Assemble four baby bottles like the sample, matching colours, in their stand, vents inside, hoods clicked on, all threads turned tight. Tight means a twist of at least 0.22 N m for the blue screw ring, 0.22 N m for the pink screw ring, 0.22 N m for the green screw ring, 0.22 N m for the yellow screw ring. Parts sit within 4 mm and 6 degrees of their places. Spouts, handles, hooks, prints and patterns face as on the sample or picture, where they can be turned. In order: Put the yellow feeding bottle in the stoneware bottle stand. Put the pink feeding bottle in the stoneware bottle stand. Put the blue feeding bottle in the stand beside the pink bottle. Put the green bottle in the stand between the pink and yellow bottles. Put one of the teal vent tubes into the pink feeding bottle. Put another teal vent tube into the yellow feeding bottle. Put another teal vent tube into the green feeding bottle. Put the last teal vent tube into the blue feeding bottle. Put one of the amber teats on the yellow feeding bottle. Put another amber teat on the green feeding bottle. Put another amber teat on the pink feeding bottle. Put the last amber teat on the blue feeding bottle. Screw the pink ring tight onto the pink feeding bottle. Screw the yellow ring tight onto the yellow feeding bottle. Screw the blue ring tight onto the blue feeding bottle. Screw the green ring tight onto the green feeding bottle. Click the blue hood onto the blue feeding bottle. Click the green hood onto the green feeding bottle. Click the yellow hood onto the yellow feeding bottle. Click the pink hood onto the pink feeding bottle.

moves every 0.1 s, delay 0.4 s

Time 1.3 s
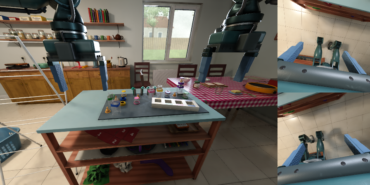C524 R562522322499600500600501506110e600488260 L459528317500600500600500506110e406487264 E497524

hold
R500498500 L500498500
R500493500e500493500 L500493500e500493500
R500486500e500485500 L500486500e500485500
R500480500e500480500 L500480500e500480500
R500475500e499478500 L500475500e501479500
R500473500e498477500 L500474500e501478500
R500477500e499478500 L500477500e500478500
R500480500e500479500 L500479500e500479500
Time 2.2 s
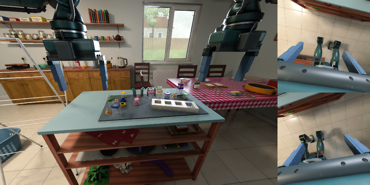C524 R562522322499600500600501506110e600488260 L459527317500600500600500506110e406487264 E497524

R500480500e501480500 L500480500e500479500
R500480500e501480500 L500480500e500479500
R500479500e500479500 L500479500e500479500
R500480500e500479500 L500480500e500479500
R500479500e500479500 L500479500e500479500
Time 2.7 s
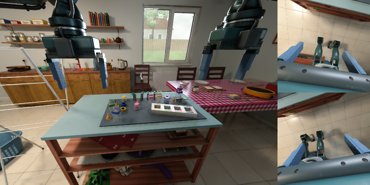C524 R562521322499600500600501506110e599489260 L459526317500600500600500506110e407488264 E497524

R500479500e500479500 L500479500e500479500
R500480500e500479500 L500480500e500479500
R500484500e502480500 L500484500e499480500
R500490500e503485500 L500489500e498484500
hold
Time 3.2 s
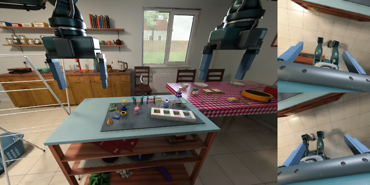C524 R562520322499600500600501506110e599488260 L459526317500600500600500506110e407487264 E497524

R500499500
hold
hold
hold
hold
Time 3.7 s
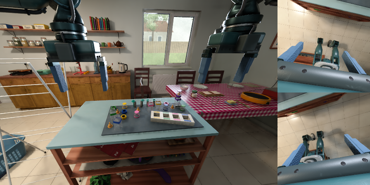C524 R562523322499600500600501506110e600488260 L459528317500600500600500506110e406487264 E497524

B504497496
B510493491
B517488485
B523483480
B529479475
B534475471
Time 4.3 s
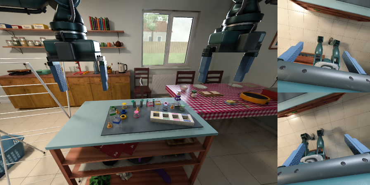C524 R562522322500600500600500506110e600488260 L459528317500600500600500506110e407487265 E497524

B538471466
B542468462
B546465459
B549463457
B550461455
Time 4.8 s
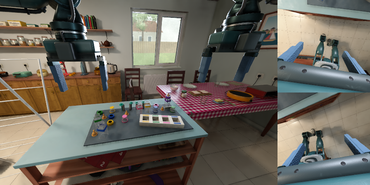C524 R562522322500600500600500506110e598488259 L459528317500600500600500506110e405487261 E497524

B552460454
B552459453
B552460453
B551461454
B550462456
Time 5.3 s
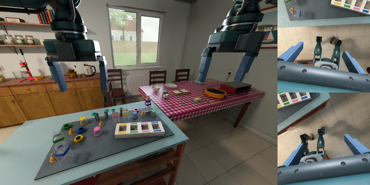C524 R562522322500600500600500506110e598488259 L459528317500600500600500506110e404487260 E497524

B547463457
B544466460
B541469464
B536473468
B531477472
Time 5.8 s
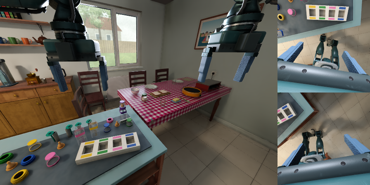C524 R562522322499600500600501506110e598488259 L459528317500600500600500506110e404487260 E497524

B526481477
B520485482
B514490488
B508495493
hold
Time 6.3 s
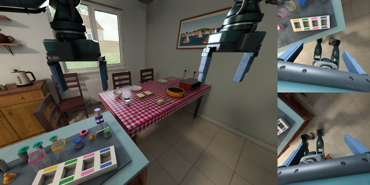C524 R562522322499600500600501506110e599488259 L459528317500600500600500506110e405487262 E497524

hold
hold
hold
hold
E506502
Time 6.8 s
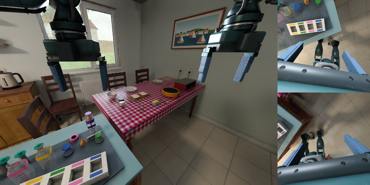C524 R562522322499600500600501506110e600488260 L459528317500600500600500506110e406487264 E497524

E527507
E559515
E593523
E619529
E630532
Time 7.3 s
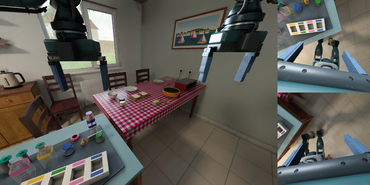C524 R563522321499600500600501505110e600488259 L460528317500600500600500504110e407487266 E497524

E625531
E605526
E571518
hold
hold
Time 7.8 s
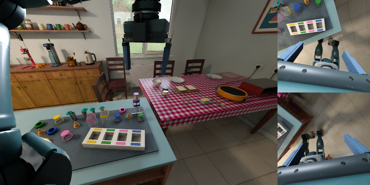C531 R602519276500600500588501453110e602485203 L511525325500600500588500453110e439484308 E528532

hold
hold
hold
hold
L499501501500499500460
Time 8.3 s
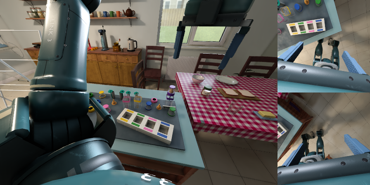C536 R612517242500600500569501428110e589483173 L541523317500600500569500428110e467483323 E546536

L496503506500495500460
L492506512500490500461
L489513517500486500500
L487519521500483500500
L487521521500482500500e485514515
L487522521500481500500
L487522521500481500500
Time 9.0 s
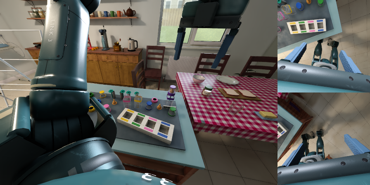C536 R612517242500600501569501428110e589483173 L538525320500600500576500435083e463484325 E546536

L487522520500482500500e486517513
L487522520500482500500e487518514
L487523521500482500500e487519513
L487523520500481500500e487519512
L487523520500481500500e487517510
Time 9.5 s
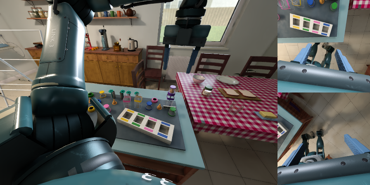C536 R612518242500600501569501428110e589484173 L531537332500600500594500465067e455492332 E546536

L487522520501482500500e488516508
L487523520501482500500e488520509
L488523520500482500500e489519508
L487522520500482500500e489516506
L487522520500481500500e489519507
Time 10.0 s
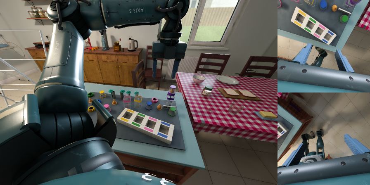C536 R612518242500600501569501428110e589483173 L525548341500600500600500495067e450500337 E546536

L487523520500481500500e490520507
L487523521500482500500e490520506
L487522521500482500500e490520505
L487522520500482500500e492518504
L487523520500481500500
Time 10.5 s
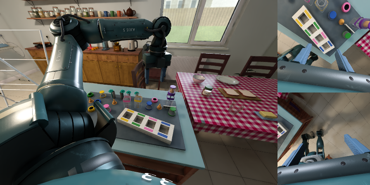C536 R612517242500600501569501428110e589483173 L518560352500600500596500529067e443509341 E546536

L487523520501481500500e492515502
L487523520501482500500e493516502
L487522520500482500500e495514502
L488522520500482500500
L488523520500482500500
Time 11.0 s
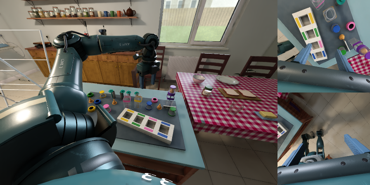C536 R612517242500600501569501428110e589483173 L510574364500600500578500563067e437521344 E546536

L487524519500481500500e495514501
L487523519500481500500
L488523518500482500500
L491520515501485500500
L493516511501489500500
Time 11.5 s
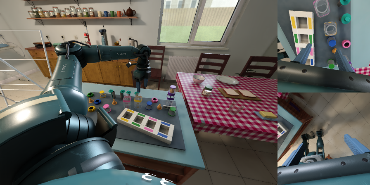C536 R612517242500600501569501428110e589483173 L503586375500600500552500585067e434528344 E546536

L497509506500494500500
hold
hold
hold
L500499500
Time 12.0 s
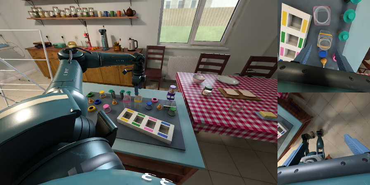C536 R612517242500600501569501428110e589483173 L499596383500600500528500596067e434531345 E546536

hold
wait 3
L501510500
L502520501
L501528501500499500500
L500530501
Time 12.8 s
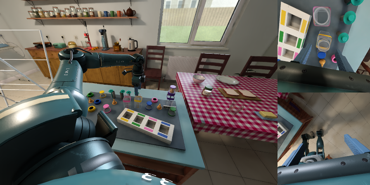C536 R612517242500600500569501428110e589483173 L498597383500600500526500596067e434531345 E546536

L500528500e502511502
L500524500
L500516500
L500508500
L500503500
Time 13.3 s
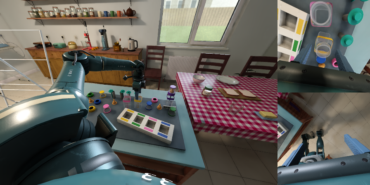C536 R612517242500600500569501428110e589483173 L499607383500600500525500597067e436534346 E546536

hold
hold
L500500500500500500480
hold
hold
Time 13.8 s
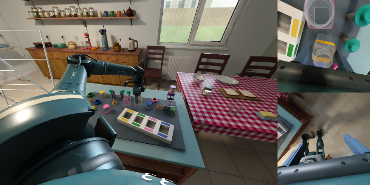C536 R612518242500600500569501428110e589483173 L499615383500600500526500597067e437537347 E546536

hold
hold
L500500500500500500495
hold
hold
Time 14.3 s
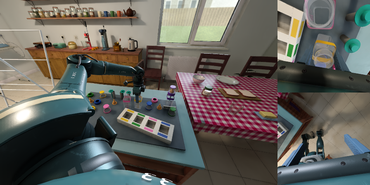C536 R612518242500600500569501428110e589483173 L499615383500600500526500597051e437537347 E546536

L500494500500496500500
L500487500500491500500
L500484500500486500500
L500484500500482500500
L500485500500481500500
L500485500500481500500
L500485500500480500500
L500486500500480500500
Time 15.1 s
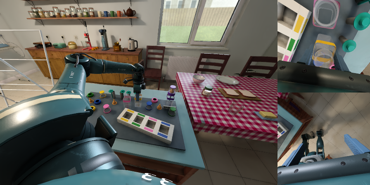C536 R612518242500600500569501428110e589483173 L499610383500600500510500599051e436536346 E546536

L500486499500481500500
L500485499500481500500
L499485498500480500500
L498486497500480500500e497494498
L497487496500481500500
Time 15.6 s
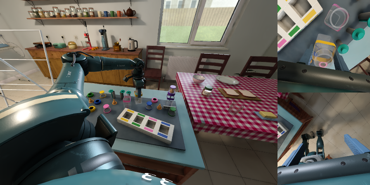C536 R612518242500600500569501428110e589483173 L499601383500600500470500595051e434534345 E546536

L497487495500481500500
L496487494500480500500
L496488492500480500500
L495490491500481500500
L494492490499481500500
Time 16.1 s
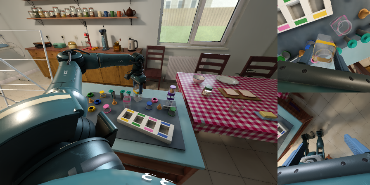C536 R612518242500600500569501428110e589483173 L498594382500600501438500578051e432532344 E546536

L493493489499480500500
L493494489500480500500
L493496488500481501500
L493497488500481501500
L493498488500480500500
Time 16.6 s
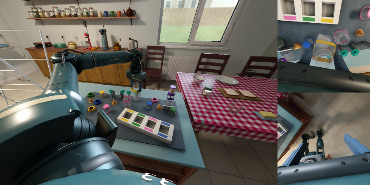C536 R612518242500600500569501428110e589483173 L495589377500600500416500554051e428533343 E546536

L492499488500480500500
L492500487500481500500
L493501487500481500500
L493502488499480500500
L493502488499480500500
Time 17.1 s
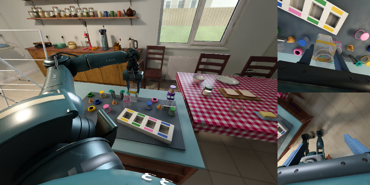C536 R612518242500600500569501428110e589483173 L491587370500600501401500516051e422536339 E546536

L493503488500480500500
L493504488500481500500
L492505488500481500500
L493505488500480500500
L493507489500480500500
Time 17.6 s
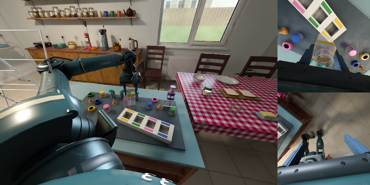C536 R612518242500600500569501428110e589483173 L487588364500600500401500483051e418538337 E546536

L494508490500480500500
L495510491499481500500
L495511492499481500500
L496512493500480500500
L497513495500480500500
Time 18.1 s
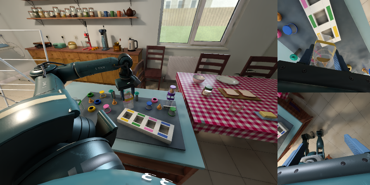C536 R612518242500600500569501428110e589483173 L483591357500600500416500446051e412543332 E546536

L498514496500481500500
L499514497500481500500
L499511499500484500500
L499509499500487500500e499504498
L500505500e500503499
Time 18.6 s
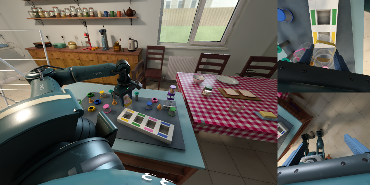C536 R612518242500600500569501428110e589483173 L481597354500600500438500421051e410544330 E546536

L500501500500498500500e500501499
hold
L500500500
L500501500
L501505500
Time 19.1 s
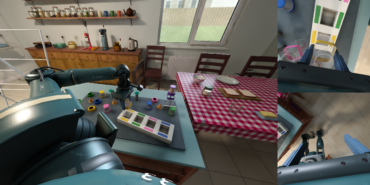C536 R612517242500600500569501428110e589483173 L481601354500600500457500410051e409545330 E546536

L501508500
L501510501
L500512501
L500515500
L500517500
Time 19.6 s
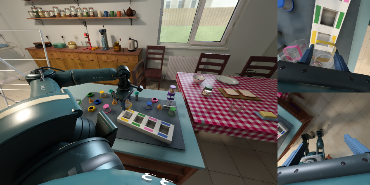C536 R612517242500600500569501428110e589483173 L481603354500600500457500410051e409545330 E546536

L500515500
L500511500
L500506500
hold
hold
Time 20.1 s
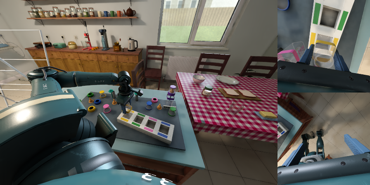C536 R612517242500600500569501428110e589483173 L481611354500600500457500410051e410545331 E546536

L500501500500500500510
hold
hold
hold
L500497500
L500485500
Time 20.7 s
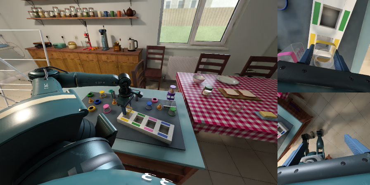C536 R612517242500600500569501428110e589483173 L481613354500600499457499410057e411545331 E546536

L500472500500499500500
L500462504500495500500
L499460510500491500506
L497471523500489500500
L495486536500487500500
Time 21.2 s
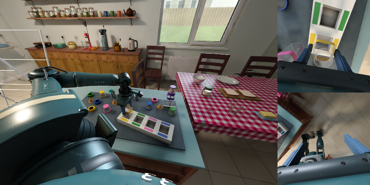C536 R612517242500600500569501428110e589483173 L481609354500600500457500410061e410545330 E546536

L494499546500485500500
L494506549500485500500
L495511542501487500500
L496512531501489500500
L498508517
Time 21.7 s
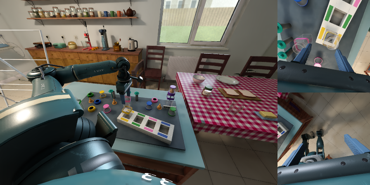C536 R612517242500600500569501428110e589483173 L480594366500600500475500403067e413542333 E546536

L499503506
hold
hold
L501514501
L501529501
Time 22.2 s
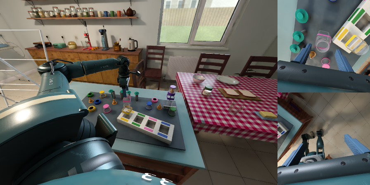C536 R612517242500600500569501428110e589483173 L478599382500600500494500400067e418540337 E546536

L500536501500500501500
L500532501e506499503
L500522500e504498502
L500510500e502499500
L500503500e502500499
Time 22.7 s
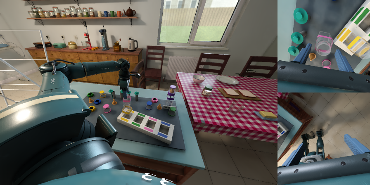C536 R612517242500600500569501428110e589483173 L478607382500600500493500400067e419541337 E546536

hold
L500500500
L500500500500500500481
L500500500
hold
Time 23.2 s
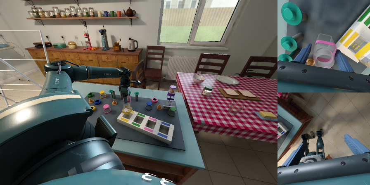C536 R612518242500600500569501428110e589483173 L478615383500600500493500400067e420541338 E546536

hold
hold
hold
L500493500500503500495
L500485500500508500500
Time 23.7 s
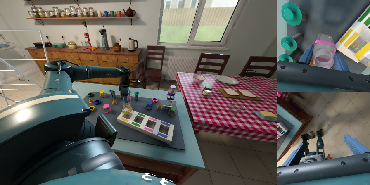C536 R612517242500600500569501428110e589483173 L478615383500600500493500400051e420541338 E546536

L500481500500514500500
L500482499500517500500
L500482500500519500500
L500482500500520500500
L500481500500520500500
L500482499500519500500
